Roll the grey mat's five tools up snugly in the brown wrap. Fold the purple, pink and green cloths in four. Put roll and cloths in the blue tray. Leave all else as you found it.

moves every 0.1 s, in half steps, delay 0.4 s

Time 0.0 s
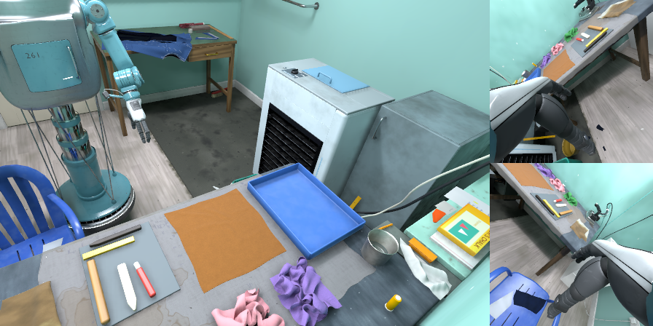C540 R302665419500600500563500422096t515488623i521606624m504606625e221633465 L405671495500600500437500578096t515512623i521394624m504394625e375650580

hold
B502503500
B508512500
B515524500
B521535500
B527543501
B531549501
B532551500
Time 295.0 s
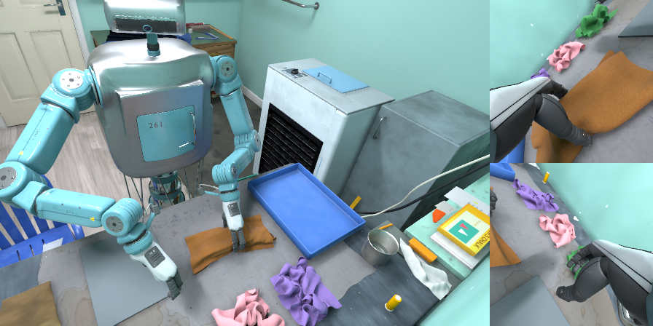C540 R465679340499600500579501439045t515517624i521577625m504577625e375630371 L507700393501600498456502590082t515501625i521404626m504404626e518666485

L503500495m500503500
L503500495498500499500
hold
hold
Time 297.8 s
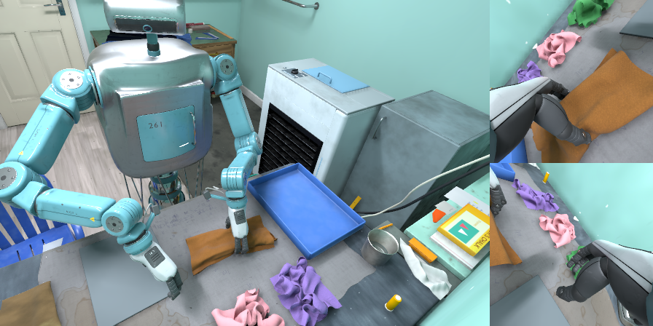C540 R465679340499600500579501439045t515517624i521577625m504577625e375630371 L509697390491598520457478588078t515498625i521406626m504404625e519661472

Li500501500
hold
Li500501500
L498500503t500503500i500498500m500498500
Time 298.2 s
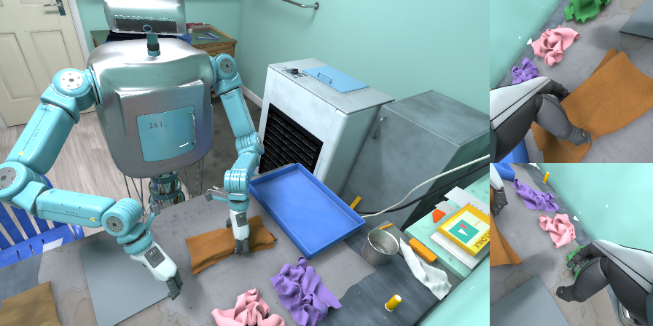C540 R465679340499600500579501439045t515517624i521577625m504577625e375630371 L509696390487595528458469586076t515498625i521407626m504406625e520658468

L496502507497500498500t500508500i500493500m500494500
L497504510493500496500t500511499i500491500m500491500
L497504510487500495500t500509499
L497508510483500493500i500497500m500493500
L495510509480500491500m500495500e506514538
L495512509481500489500m500495500
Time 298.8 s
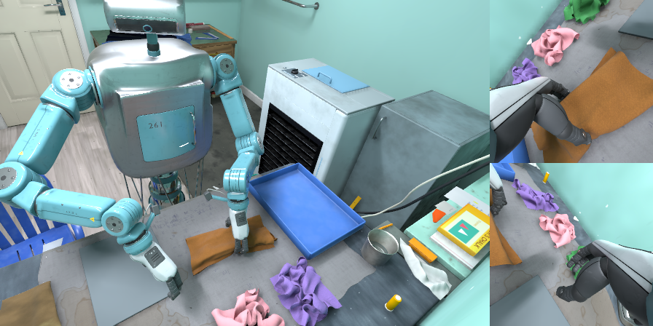C540 R465679340499600500579501439045t515517624i521577625m504577625e375630371 L508696391488595527458470586082t515501625i521404626m504404625e519658468

L498512508481500489500m500496499
L497512505480500491500
L498512503483500493500i500498499
L498508503489500496500m500501500
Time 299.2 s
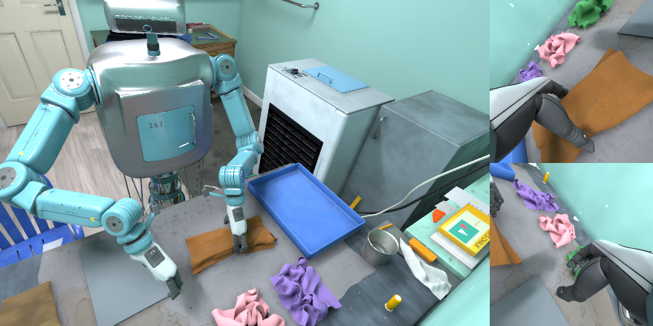C540 R465679340499600500579501439045t515517624i521577625m504577625e375630371 L508697392492598517457481588096t515509624i521397625m504398626e520661475

L499504502495500497500m500502500
L499502502i500497499m500503501
hold
hold
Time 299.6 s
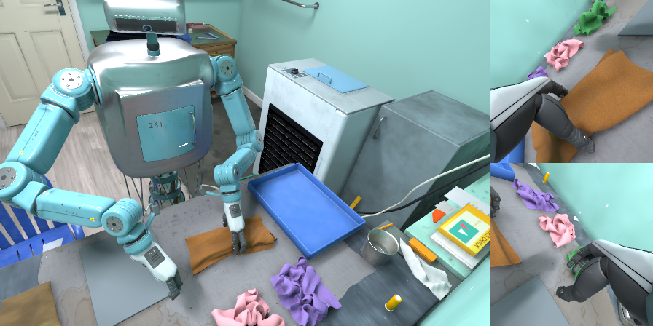C540 R465679340499600500579501439045t515517624i521577625m504577625e375629371 L507700393500600502456498590096t515510624i521398625m504394625e520664482

Li500497499
Lt500495501i500500499m500503500
L501500498t500490501i500506500m500508500
L503500495t500487500i500510500m500512500
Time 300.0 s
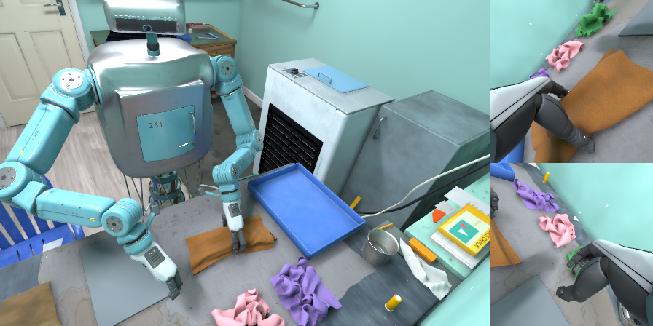C540 R465679340499600500579501439045t515517624i521577625m504577625e375629371 L507700393501600499456501590096t515510624i521398625m504396625e520665484

L504500493t500489499i500509499m500512500
L504500493t500493500i500511500m500512500
L503500495t500497500i500502500m500501500
L503500495t499492501i500505501m500502500
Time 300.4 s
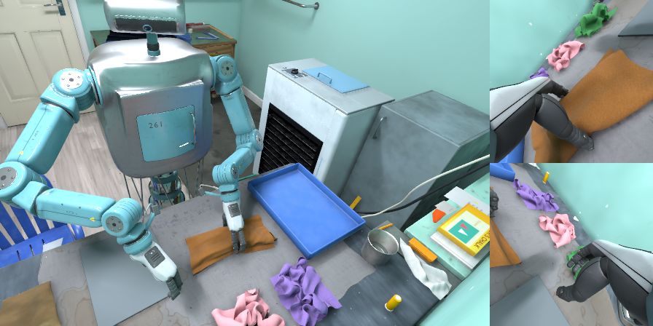C540 R465679340499600500579501439045t515517624i521577625m504577625e375629371 L507700393501600499456501590091t515505625i521400626m504398625e520665484

Lt499486501i500507501m500503500
Lt500484501i500509501m500505500
hold
hold
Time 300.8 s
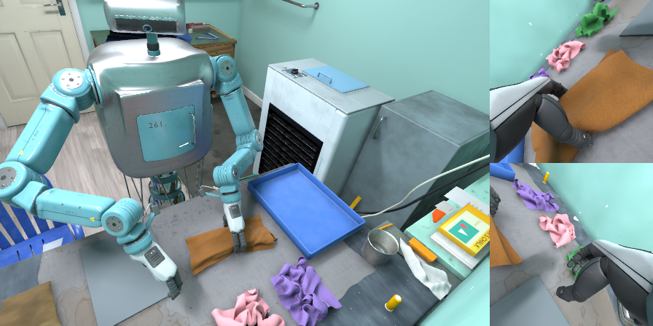C540 R465679340499600500579501439045t515517624i521577625m504577625e375629371 L508700392501600499456501590082t516502624i521405625m504405625e520664483

hold
L501498498503500502500
L502496497505500503500
L500496496507500504500
L499496497507500504500
L500496500505500503500
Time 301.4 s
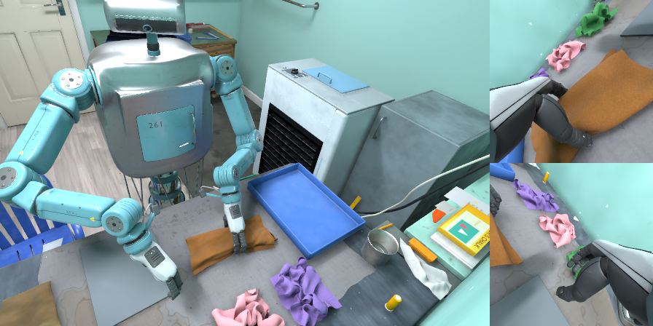C540 R465679340499600500579501439045t515517624i521577625m504577625e375629371 L508700391501600499456501590082t515502624i521405625m504405625e520664482

L501496498505500503500
L501496498507500504500
L501496498507500504500
L501496498507500504500
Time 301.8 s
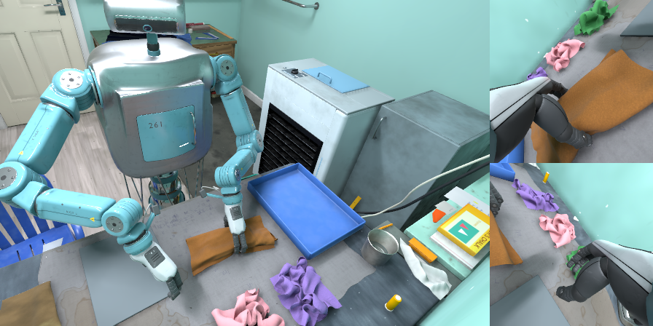C540 R465679340499600500579501439045t515517624i521577625m504577625e375629371 L508699391499600504456496590082t515502624i521405625m504405625e520663480

L501496498507500504500
L501496498507500504500
L501496498507500504500
L501496498508500502500
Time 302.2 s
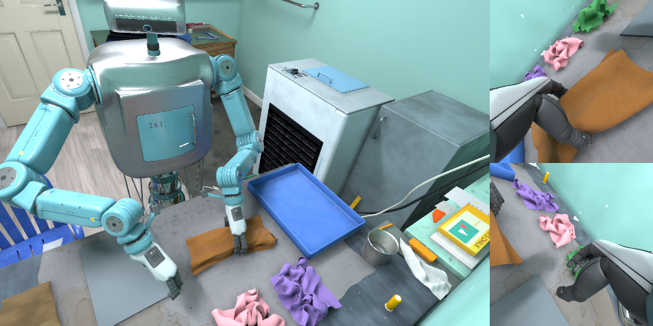C540 R465679340499600500579501439045t515517624i521577625m504577625e375629371 L508699391496600508457491590082t515502624i521405625m504405625e520662478

L501496498508500502500
L500496500505500503500
hold
hold
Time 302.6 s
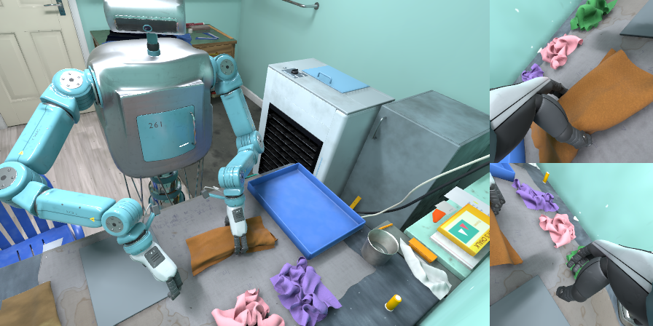C540 R465679340499600500579501439045t515517624i521577625m504577625e375629371 L508698391494599513457485589082t515502624i521405625m504405625e520661475

hold
L498496499497500498500t500482501i500510501
L498492499493498496500t501479500i500512501m500506500
L498488499490498494500
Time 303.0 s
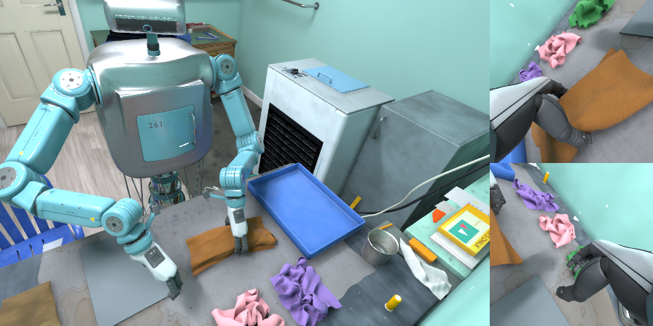C540 R465679340499600500579501439045t515517624i521577625m504577625e375629371 L508698391492598517457481588082t515502624i521405625m504405625e520660473

L500484500487498495500
L498482499485498494500i499513501
L497484498484496491500
L495484497484496491500
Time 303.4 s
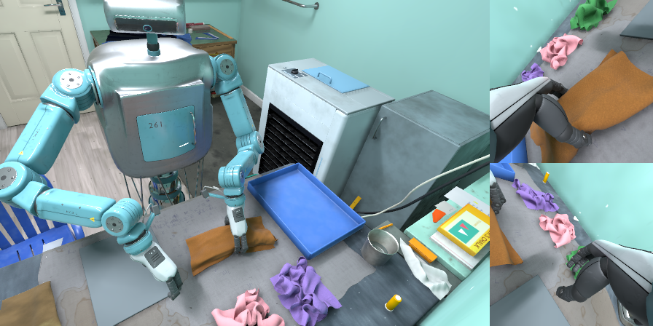C540 R465679340499600500579501439045t515517624i521577625m504577625e375629371 L508697390494599514456485589081t515501624i521405625m504404625e520661474

L495482497486496492500
L495482497486496492500m500507500
L495484497486496492500
L493484496486496492500
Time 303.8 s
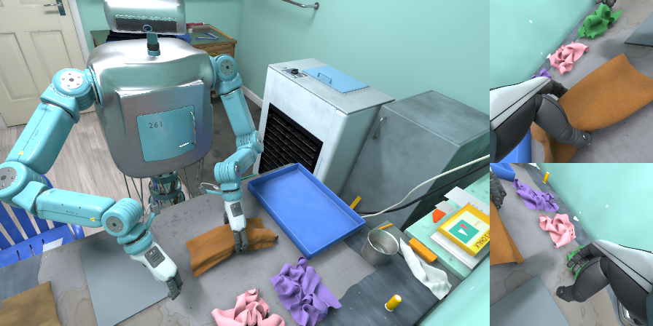C540 R465679340499600500579501439045t515517624i521577625m504577625e375629371 L508693390499600503454497589081t515500624i521405625m504404625e520662477

L493486496486496492500
L493488496487496495500
L495490497492496498500e502500501
L497494498497498498500
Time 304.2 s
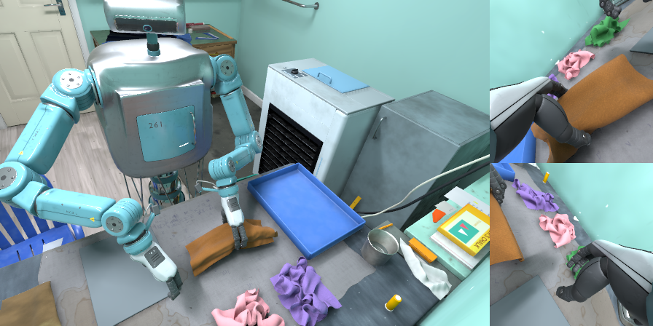C540 R465679340499600500579501439045t515517624i521577625m504577625e375629371 L507690389505600493451509587081t515500624i521405625m504404625e519664479

hold
hold
hold
hold
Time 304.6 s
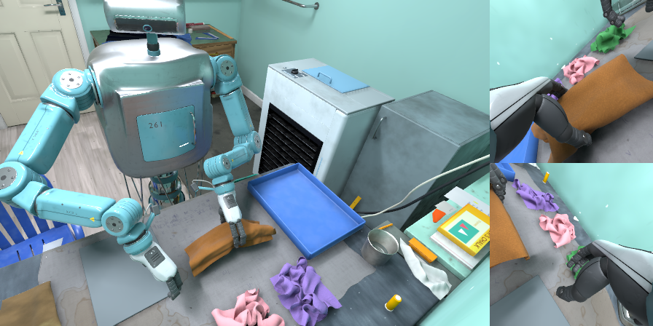C540 R465679340499600500579501439045t515517624i521577625m504577625e375630371 L506688387509599485449517585081t515500624i521405625m504404625e518664480

hold
hold
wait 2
L500510500
L500520500503498502500
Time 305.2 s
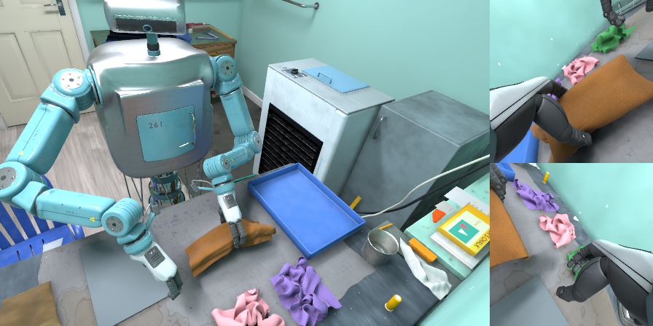C540 R465679340499600500579501439045t515517624i521577625m504577625e375630371 L506688388509599485450517585081t515500624i521405625m504404625e519664480

L497526501505498503500
L497524501504498505500
L496524503504498505500
L495522504507498504500
L493518508507500504500
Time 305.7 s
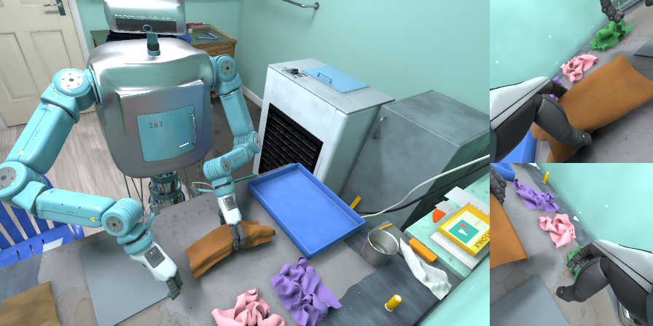C540 R465679340499600500579501439045t515517624i521577625m504577625e375630371 L506691388509599487449515584081t515500624i521405625m504404625e518665480

L492516509507500504500
L492512514507500504500
L488508516507500504500
L488506516505500503500
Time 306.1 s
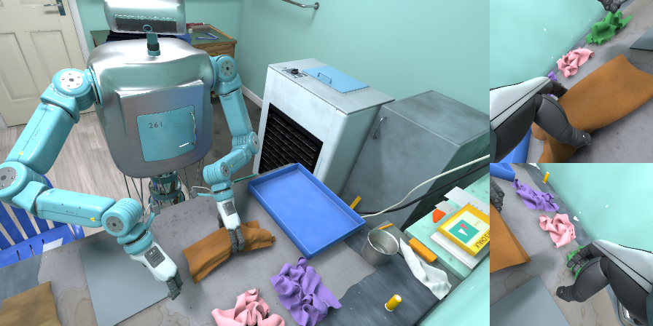C540 R465679340499600500579501439045t515517624i521577625m504577625e375630371 L505696388506599491447510584081t515500624i521405625m504404625e516665480

L488506516505500503500
L488504516
L487504518503500502500
L487504518
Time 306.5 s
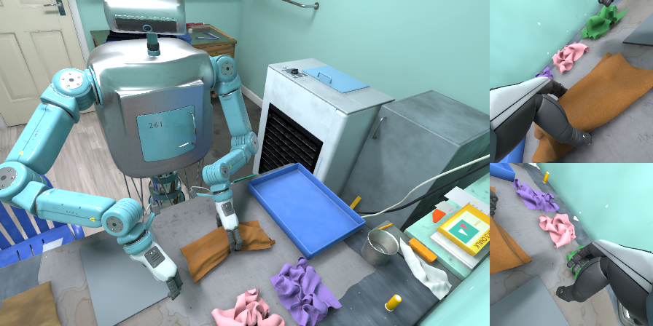C540 R465679340499600500579501439045t515517624i521577625m504577625e375630371 L503698392503600496447505585081t515500624i521405625m504404625e516666481

L488502516
L491500511
hold
hold
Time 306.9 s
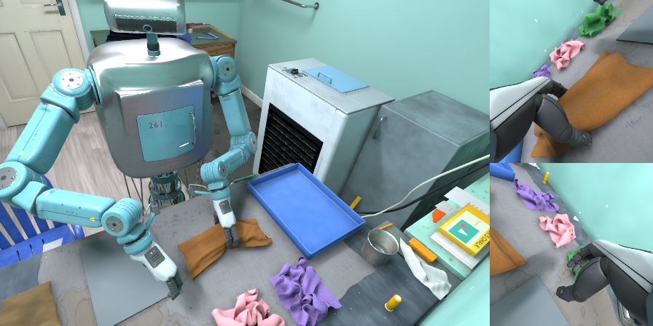C540 R465679340499600500579501439045t515517624i521577625m504577625e375630371 L500699395501600499447502585081t516500624i521404625m504404625e515667483

hold
L501502498t500482500i500512501m500506500
L502500497t500490501i500507501m500504500
L503498495t500502501i500499501m500498501
Lt499505500i500497500m500496500
L501498498t500505500i500496500m500496500
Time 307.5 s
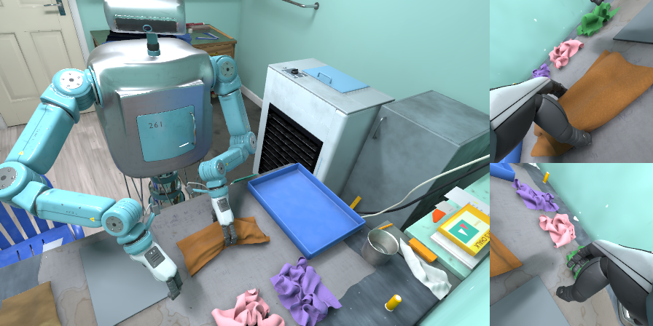C540 R465679340499600500579501439045t515517624i521577625m504577625e375630371 L499700397501600499447502585081t516500624i521404625m504404625e514668484

Lm500498500
Lt500501500i500499500
hold
Li500501500
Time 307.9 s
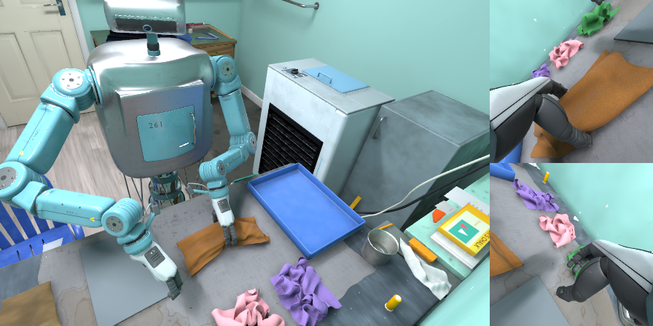C540 R465679340499600500579501439045t515517624i521577625m504577625e375630371 L499700396501600499447501585085t515503624i521403625m504402625e514667484

R502500501 L500498500
R508500509498502499500 L502486501
R515502518498504499500 L503474499
R519506522500504500500 L504470497500502500500
R522506522e519504499 L504472497t500497500i500503500m500503500e515492490
R523506524500504500500e519504499 L508474498500504500500t500491500i500509500m500508500
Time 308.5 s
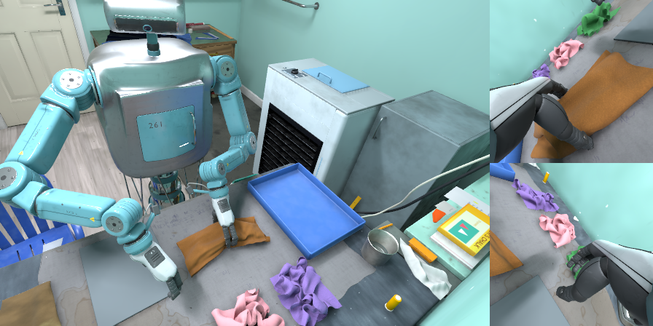C540 R465679340499600500579501439045t515517624i521577625m504577625e375630371 L499699396501600499447501585090t515506624i521401625m504400625e514667484

R525506525 L514476496500506500500t500488500i500512500m500512500
R523508524500504500500 L523478492500508500500t500488500i500512500m500512500
R519510522 L531482490500510500500t500488500i500512500m500512500
R518510521499502497500 L536484488500512500500t500498500i500502500m500504500
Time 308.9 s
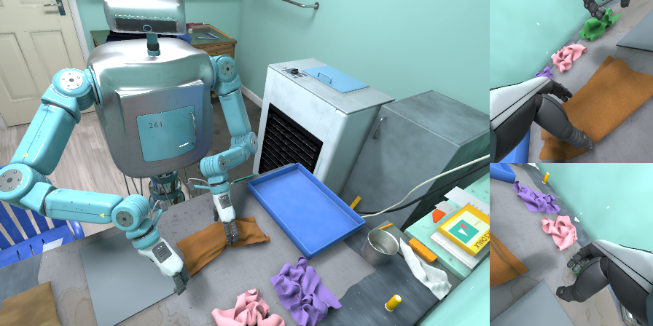C540 R469680344500600500577500437045t515517624i521577625m504577625e378631371 L500694396501600499448502585089t515505624i521402625m504401625e516666482

R517510519499502497500 L537488491500512500500t500494500i500504500m500502500
R517510519 L538490489500512500500t500499500m500502500
R517510519498502499500 L538494489500512500500t500496500i500505500m500505500
R519510520498502499500 L535498490500512500500t500496500m500505500
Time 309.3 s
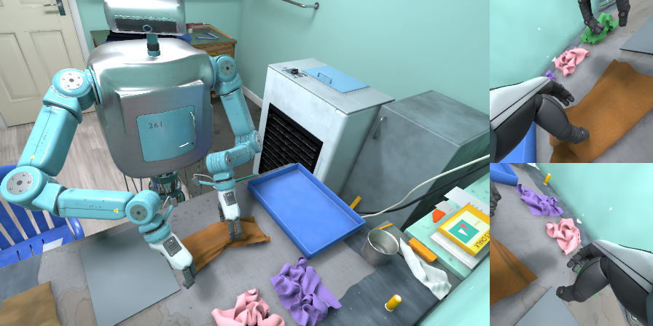C540 R474682350500600500576500435045t515517624i521577625m504577625e382633372 L504689395501600499453502588059t515491624i521417625m504416625e520664481

R519510520498504499500 L534500489500510500500t500495500i500503500m500501500
R519510520 L529500489499510502500t500499500i500501500m500502500
R519510520500502500500 L529502489499510502500t500498500i500502500
R517512519500502500500 L529504489498510499500t499500500i501500500
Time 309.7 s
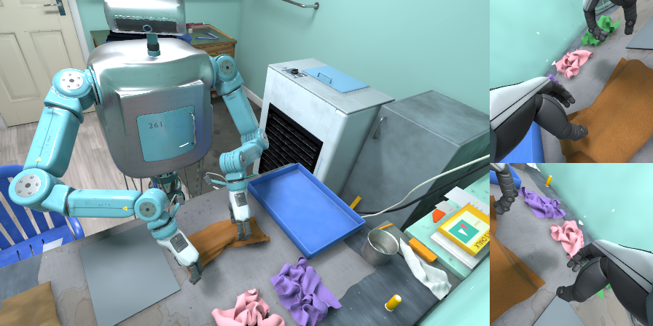C540 R478684354501600499575499434045t515517624i521577625m504577625e385635373 L512687392501600499461501592052t515487624i521421625m504420625e526661481

R517512519500504500500 L530506492498510499500
R519512520498504499500 L528508491500510500500i500499500
R519512520 L528510491500510500500
R518512517499502497500 L528512491500510500500
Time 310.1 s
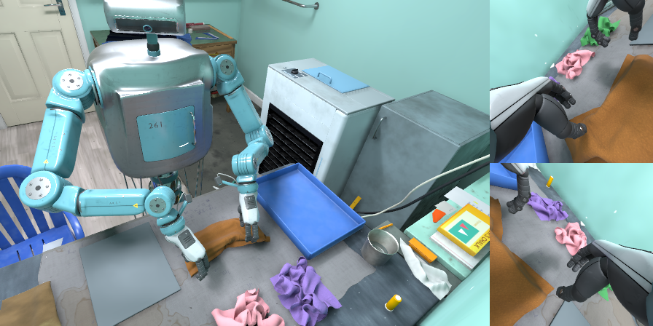C540 R482686358501600498573498432045t515517624i521577625m504577625e389638375 L519687390500600499468501595045t515484624i521424625m504423625e530658482

R516510516501504498500 L525510491500508500500
R512506511500502500500 L516506493
R504502505 L505504498500502500500
hold
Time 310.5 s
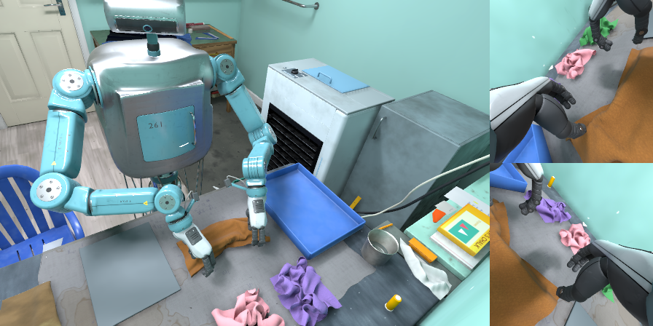C540 R485689362502600498572497430045t515517624i521577625m504577625e393640376 L525689388501600498475502597045t515483625i521423625m504423625e533656482

L498500499
Rt500503500i500497500m500497500 Lt500497500i500503500m500503500
R500502500t500505500i500495500m500495500 L502502501508500502500t500495500i500505500m500505500
R501504503t500505500i500495500 L503504502517500503500i500505500m500505500
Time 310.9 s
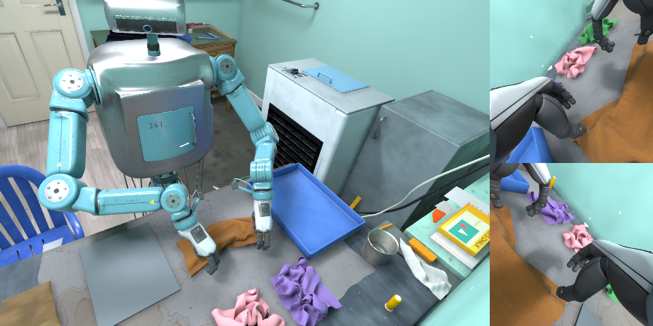C540 R488690364502600498571497429045t515517624i521577625m504577625e396642378 L529690387501600498479502598045t515483625i521423625m504423625e534655482

R500510504502498501500t500505500i500496500m500496500e501496498 L504506500525500505500t500495500i500504500m500504500
R500514504m500499500 L504510500528500507500t501496499m500501499
R498518503t501511498i500493499m500496499 L503516499530500508500t500499500i500502500m500501500
R499524506500498500500t500502500i500498500m500499500 L502518501529500505500t500497500i500502500m500502500
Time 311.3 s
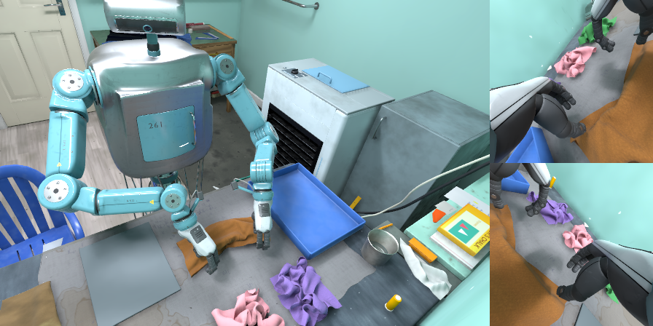C540 R488690364502600498571497429040t515519624i521574625m504574625e396642378 L529690387500600500479500598040t515481625i521426625m504426625e534655481

R499522506t500498500i500501500 L500516500523500504500t501492499i500506499m500503500
R497518505 L500514500516500504500t500499500i501500500m500501500
R498516503 L500512500511500501500t500502500i500498500m500499500
R499514502 L500512500509500500500
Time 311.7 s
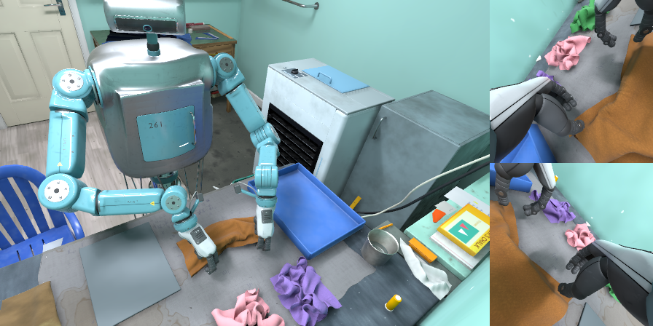C540 R488693365502600498571498430029t515525624i521569625m504571625e396642378 L529693388496598520480480596032t515476624i521430625m504429625e533651473

R499514502 L500512500506500501500
R499514502 L501512498504500500500t500501500
R499510502
L500502500502500501500
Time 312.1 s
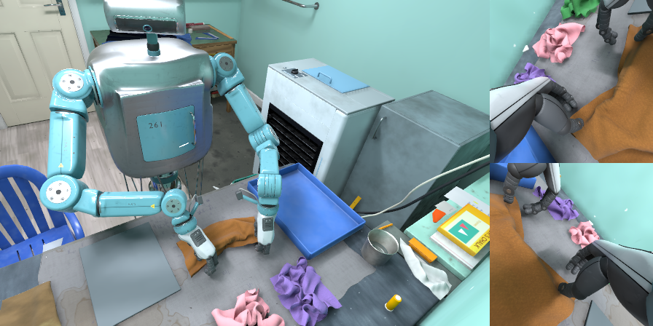C540 R487697366502600498572497431031t515524624i521570625m504570625e395644379 L529696388493594533481466592027t515474624i521431625m504431625e532648467

R500502500
hold
Rt500500501
Rt500502500i500498500m500498500 Lt500498500i500502500m500502500
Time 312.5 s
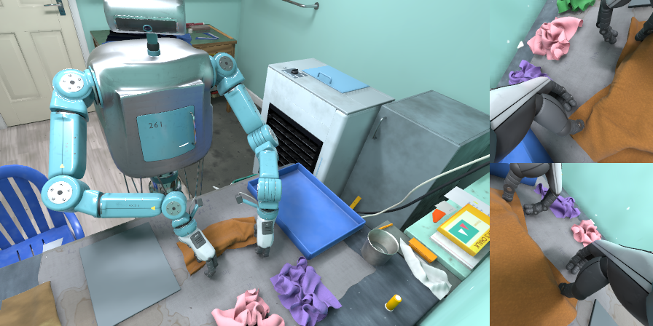C540 R487699366502600498572497431031t515524624i521570625m504570625e395645380 L529698388493593537481463591030t515476624i521430625m504430625e531648465

R499502502503500504500m500499500 L499502502504500500500i500501500m500501500
R495504504504500505500t501510498i500494499m500497499 L500502504506500501500t501491498i500506499m500503499
R495504504504500505500t500504500i500497500m500496500 L500502504506500501500t500497500i500504500m500504500
R495502504502500501500i500496500 L499502506506500501500t500498500i500504500m500504500
R495500504497500496500t500501501m500496501 L499502506506500501500t499500501i500503501m500504501
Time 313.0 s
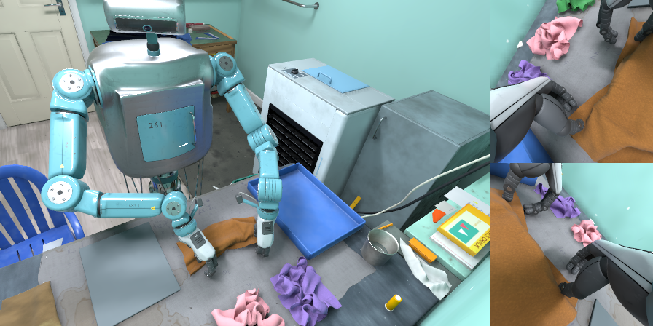C540 R487700366502600499572498431029t515525624i521569625m504569625e395645380 L529698388492593537481462591029t515475624i521431625m504431625e531648465

R494500506492500493500t500502500i500496500m500496500 L500502504t499498500i500504500m500504500
R492500507486500488500t500502500i500496500m500495500 L500500504502500501500t500497500i500505500m500505500
R491500508483500481500t500502501m500495500 L499498506t500497500i500505500m500505500
R490500510481500480500t500502501i500496500m500495500 L499494506497500498500t500497500i500505500m500505500
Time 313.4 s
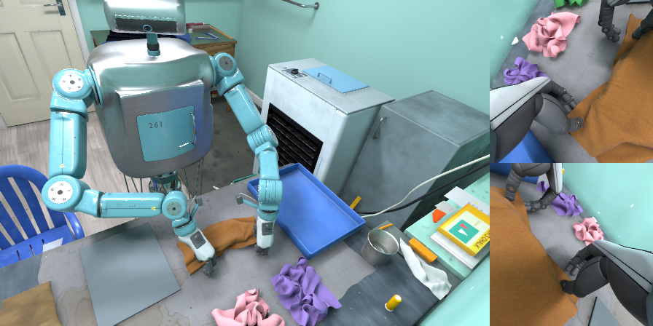C540 R486700367500600501572501431019t515530624i521564625m504565625e396645380 L529698390492591542481457589020t516471624i521436625m504435625e530647463

R491500508482500483500t500502501i500496500m500495500 L498492508494500499500t500497501i500505500m500505500
R494500506488500489500t500503500i500496500m500495500e480508507 L499494506494500499500t500497501i500505500m500505500
R496500503495500493500t500504500i500496500m500495500e490502501 L499496502494500499500t500496500i500506500m500505500
R497502501497500496500t500503500i500496500m500495500 Lt500494500i500506500m500505500
